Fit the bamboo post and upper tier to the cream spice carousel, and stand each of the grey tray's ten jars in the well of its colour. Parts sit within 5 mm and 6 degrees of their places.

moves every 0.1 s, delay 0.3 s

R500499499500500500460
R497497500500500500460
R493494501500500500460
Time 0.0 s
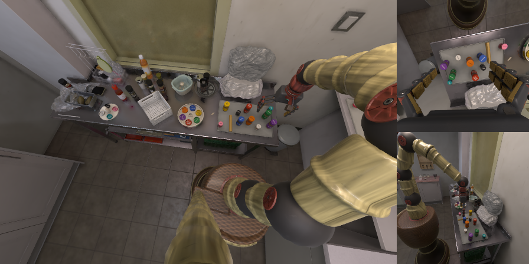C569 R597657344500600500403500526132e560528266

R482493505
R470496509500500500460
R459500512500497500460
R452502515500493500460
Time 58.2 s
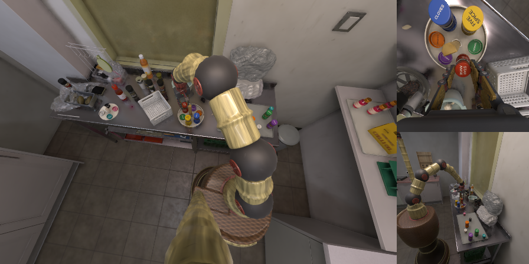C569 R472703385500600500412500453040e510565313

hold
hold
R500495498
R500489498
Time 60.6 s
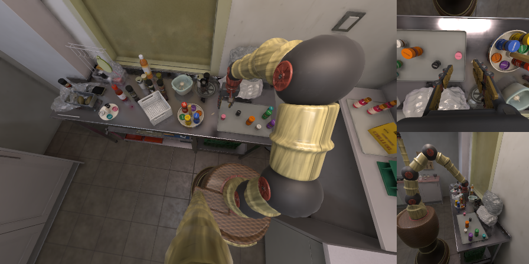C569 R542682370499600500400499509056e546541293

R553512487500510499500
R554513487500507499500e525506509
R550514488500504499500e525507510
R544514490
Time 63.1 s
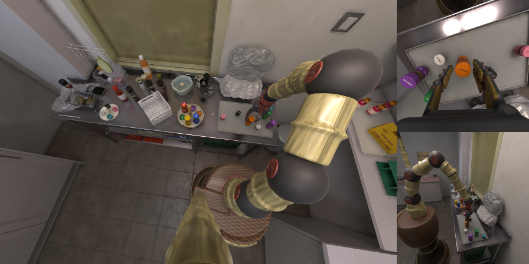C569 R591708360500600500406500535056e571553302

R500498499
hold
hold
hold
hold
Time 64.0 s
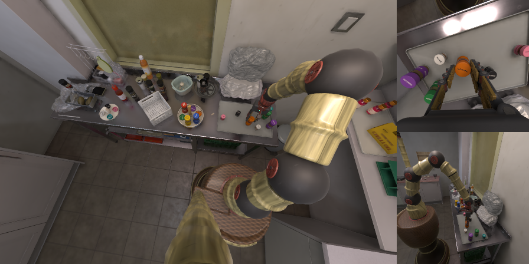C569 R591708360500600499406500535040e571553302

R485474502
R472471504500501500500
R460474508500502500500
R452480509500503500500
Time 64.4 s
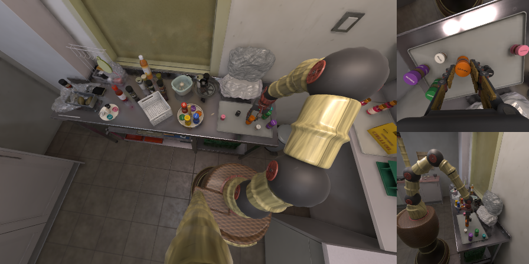C569 R589703360500600500407500535040e569551300

R449485511500504501500
R448488511500505501500
R447491510500505501500
R447494509500506501500
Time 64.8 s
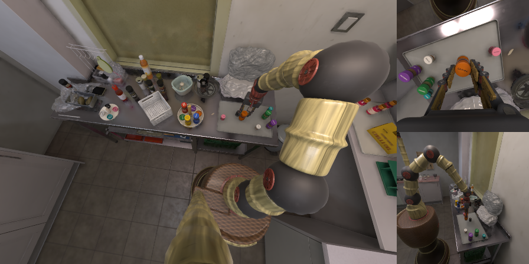C569 R572693364501600500408501539040e560545296

R447495510501506501500
R447496511501506501500
R447497511500506501500
R447499510500506501500
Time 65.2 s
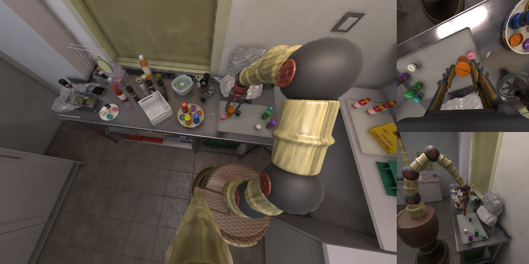C569 R549690368501600500411501546040e550544296

R447500511501506501500
R447501511501505501500
R447504510500504501500
R451508509500503501500
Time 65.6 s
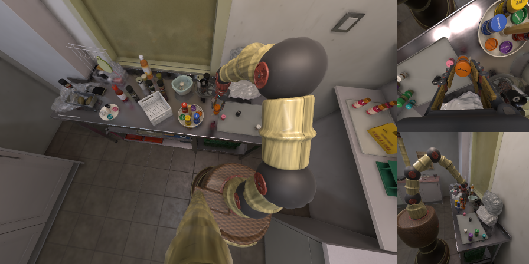C569 R526690373501600500416501554040e539546299

R459513508
R472514506
R486513502
R496508500
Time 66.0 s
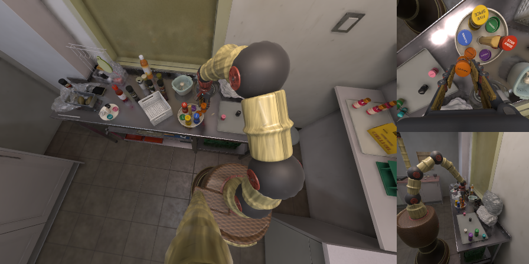C569 R505693377501600500419501559040e529550304

R500502499
hold
hold
hold
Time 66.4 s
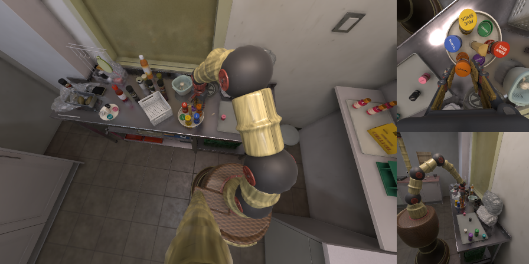C569 R499698379500600500419500558040e524555307

hold
R501499499
R501501498
R501503497
R501504496
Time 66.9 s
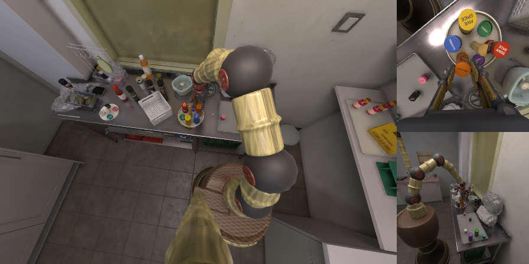C569 R499698379500600500419500558040e524555307

R500504497
R500504498
R501503499
R501503499
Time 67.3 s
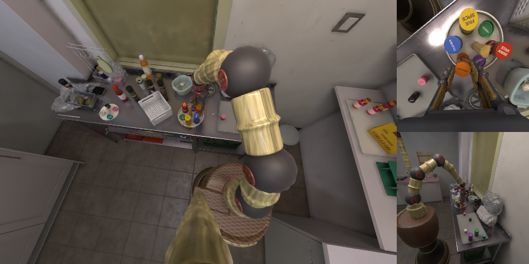C569 R499700378500600500419500559040e524556308

R501503499
R501503498
R501501498
hold
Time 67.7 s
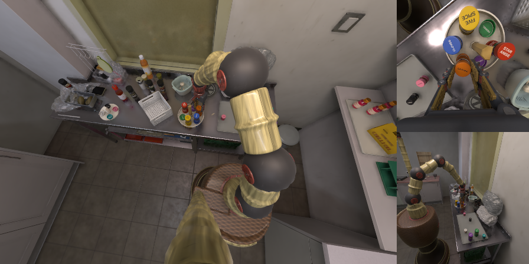C569 R499703378500600500419500558040e523557309

hold
R500498499
hold
hold
R501498499
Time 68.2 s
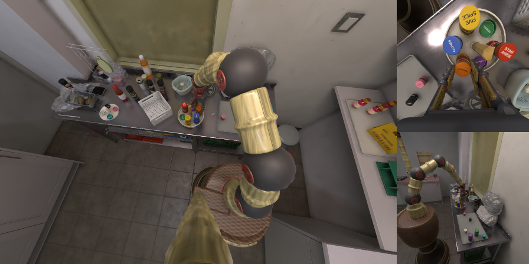C569 R499704378500600500419500559040e523558310

R501498499500500500515
hold
hold
hold
hold
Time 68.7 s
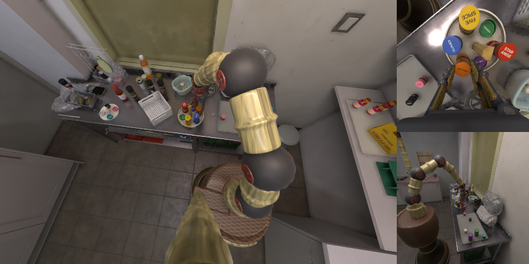C569 R499704378500600500419500558040e523558309

hold
hold
hold
hold
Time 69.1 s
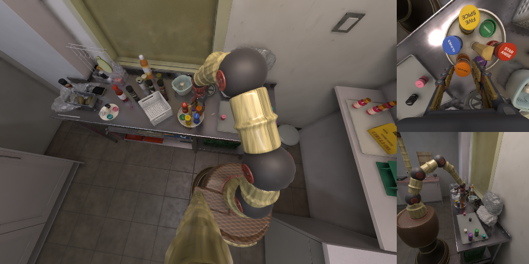C569 R499704378500600500419500558052e523558309

R501495498
R501490498
R503481499
R507472499
R519469498
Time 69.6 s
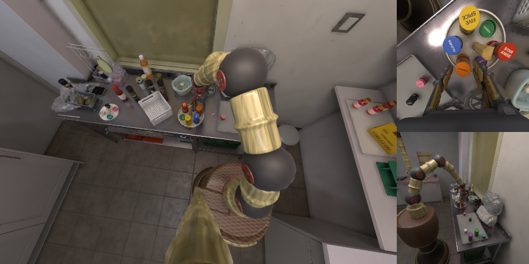C569 R499703378500600500419500558056e523558309

R535472496
R547480496
R552487496
R553492496500499500500
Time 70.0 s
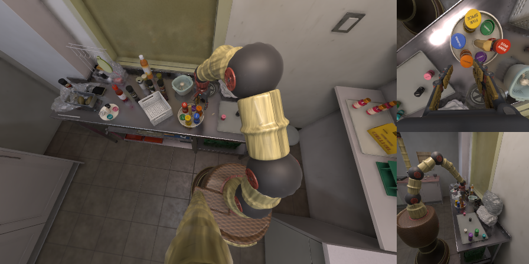C569 R505692378500600500419500558056e527552304

R554495496
R554497496500498499500
R555498496
R555500496500498499500
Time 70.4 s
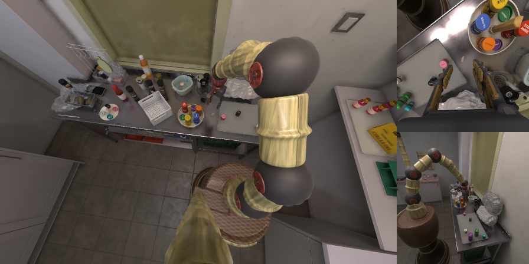C569 R526687377499600500418499558055e537547300

R555501496500498499500
R554502496500498499500
R554502496
R555503496500498499500
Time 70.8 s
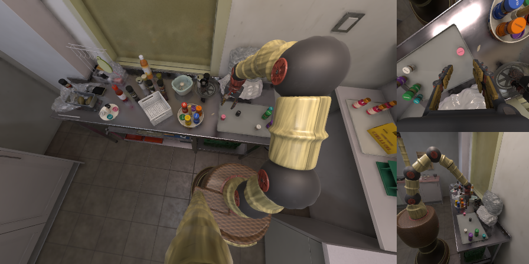C569 R549687376499600500417499556056e548545299

R555503496
R554504496500498499500
R554503496
R555504496500499499500
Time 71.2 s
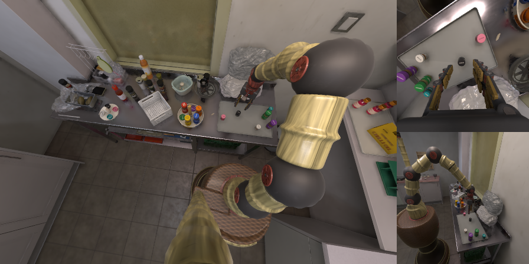C569 R573689375499600500415499553056e558546300

R555505496500499499500
R554506496500499499500
R553506497500499499500
R549507497
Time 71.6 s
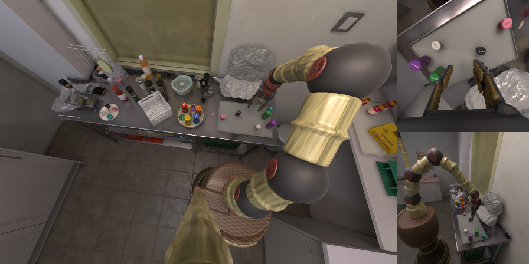C569 R596691373499600500415499552055e569549301

R542508497
R529508497
R517507498
R507504499
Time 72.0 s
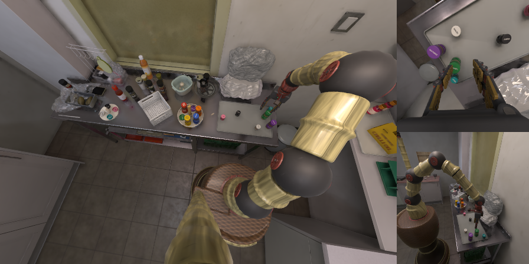C569 R617695372499600500414499551056e580554303

hold
hold
hold
hold
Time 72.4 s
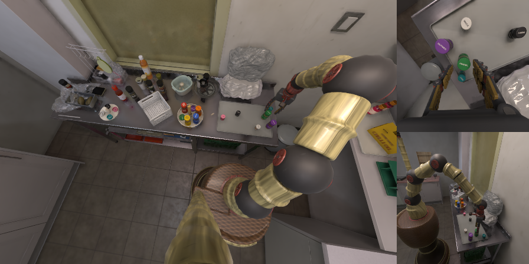C569 R624698372500600500414500551056e585558304

hold
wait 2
R498499500
hold
hold
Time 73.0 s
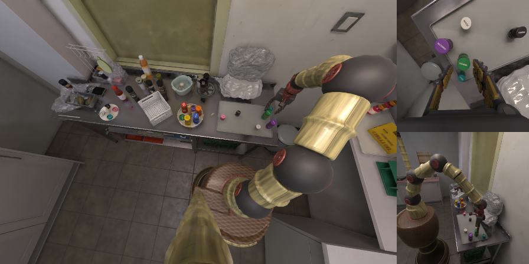C569 R624698372500600500414500551056e585558304

hold
R499502499
R498508499
R498516499
R499520499
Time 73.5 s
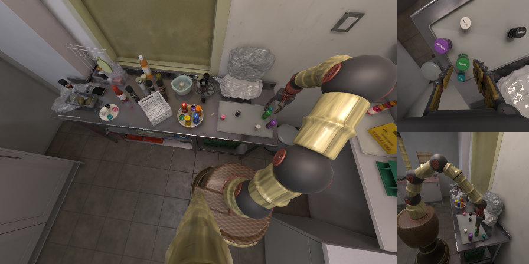C569 R624698372500600500414500551056e585558304

R499517499
R499511498
hold
hold
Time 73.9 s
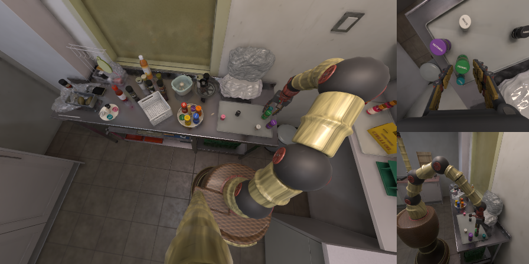C569 R623705372500600500414500551056e586561307

R500498499
hold
hold
hold
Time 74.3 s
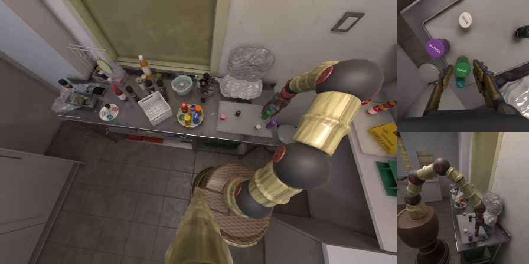C569 R623708372500600500414500551056e587563308

R499498499
hold
R499498499500500500479
hold
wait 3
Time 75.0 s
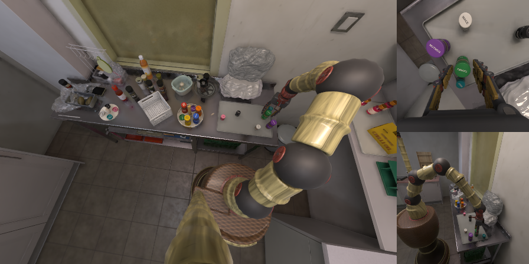C569 R623708372500600500414500551056e587563308

hold
hold
hold
hold
